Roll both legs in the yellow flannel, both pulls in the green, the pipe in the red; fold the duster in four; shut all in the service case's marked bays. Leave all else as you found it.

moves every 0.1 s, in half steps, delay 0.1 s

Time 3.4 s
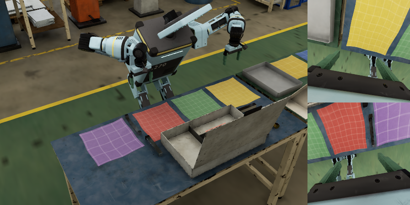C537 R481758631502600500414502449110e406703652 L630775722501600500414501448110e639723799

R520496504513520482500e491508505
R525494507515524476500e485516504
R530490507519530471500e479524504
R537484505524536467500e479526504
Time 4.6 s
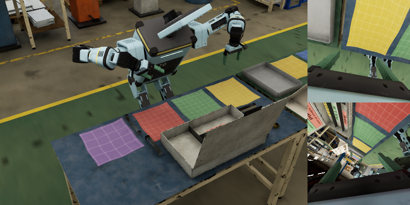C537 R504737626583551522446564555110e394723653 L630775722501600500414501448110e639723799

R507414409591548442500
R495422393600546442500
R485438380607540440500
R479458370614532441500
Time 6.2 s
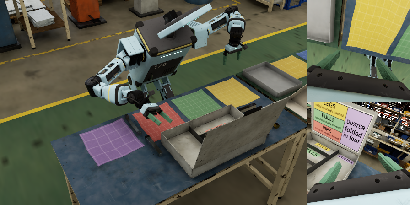C537 R515765547569537437448464422110e418759626 L630775722501600500414501448110e639723799

R497576507563522515500e543484473
R485562509555522520500e539480476
R478548510547522523500e535482480
R473538512543522526500e534478482
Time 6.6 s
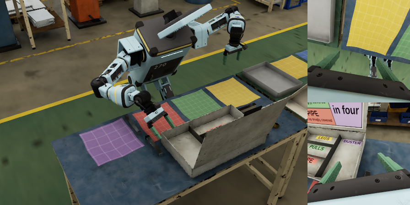C537 R515780549555567450438493422110e424757622 L630775722501600500414501448110e639723799

R470530517540520524500e534478482
R471520522535518524500e527480488
R471512522533518524500e532480486
R472506523530516522500e526478490
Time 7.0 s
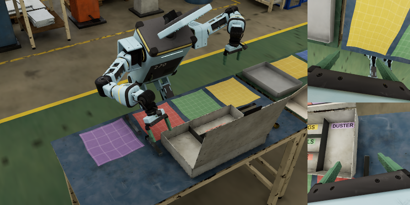C537 R509786553535588467427503431110e431752619 L630775722501600500414501448110e639723799

R473500525526516520500e524478491
R474494524524514519500e523482493
R477490523522512519500e523480493
R480490522519512517500
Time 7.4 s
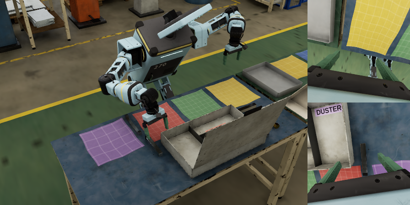C537 R503787558517597483419504442110e436748617 L630775722501600500414501448110e639722799

R480488520515510515500
R484488517514508513500
R485490513512506512500
R489490510509506509500
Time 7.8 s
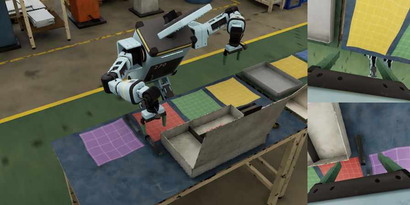C537 R498784563504600496414501449110e440744616 L630775722501600500414501448110e639723799

R492492508507504505500
R496496505503502503500e499490502
hold
hold
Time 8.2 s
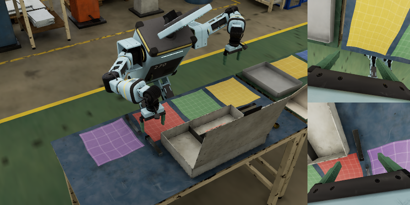C537 R497782564500600500413500451110e441743616 L630775722501600500414501448110e639723799

R500500500
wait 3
L503500499499500502500
L508502497497502503500
L514502493494502504500e504518506
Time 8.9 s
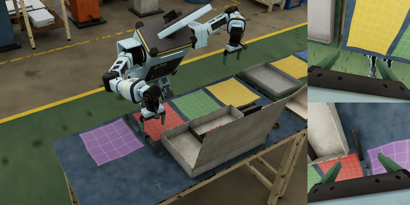C537 R497782564500600500413500451110e441742616 L630775722500600500414500449110e640724799

L519502491493504506500e504520506
L522504490490506507500e506532507
L525508487488506508500e506538507
L530510483488508508500e509546504
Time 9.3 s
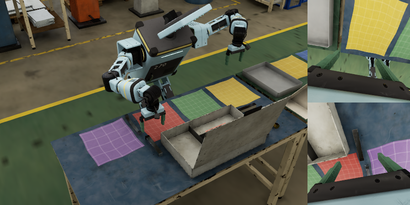C537 R497782564500600500413500451110e441742616 L635776720495600493413492452110e641731801

L533514480485512509500
L534518473484514511500e512558492
L532520468484516511500e514562482
L531526464483520510500e516566479
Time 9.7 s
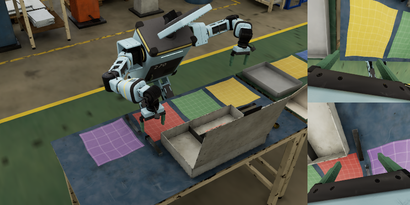C537 R497782564500600500413500451110e441742616 L641778716488598484410482460110e643740800

L528528456483524508500e516562468
L524530447483528508500e517560457
L518532434482532505500e518558445
L512534429483534503500e517556433
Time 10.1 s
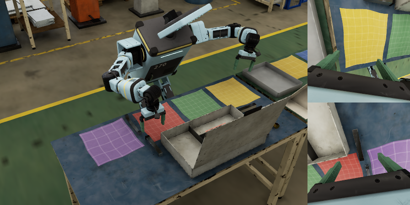C537 R497782564500600500413500451110e441742616 L648784707477594475406472479110e646754793

L505528424484536502500e515544428
L499526419486540498500e513534421
L492522413487542494500e511522415
L487518411488542492500e508512407
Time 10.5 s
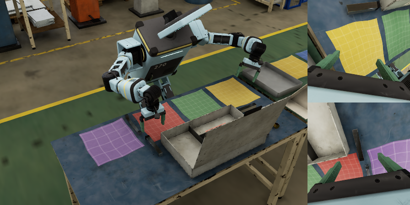C537 R497782564500600500413500451110e441742616 L649791691468590472405469509110e649764777

L483510409490544489500e505500406
L482504413493544486500e501490404
L480500421497544483500e497480407
L481496430500542480500e492472413
